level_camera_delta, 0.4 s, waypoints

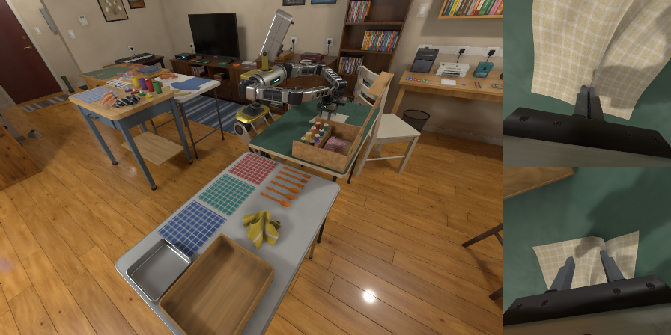R 453 699 1321, -1 100 0, -79 0 61, 48. L 568 714 1447, 0 100 0, -84 0 55, 2. Base. Camera 728, -4 63 77, 100 7 0

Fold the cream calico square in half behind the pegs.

R494508505500503499500 L501505501500500500502
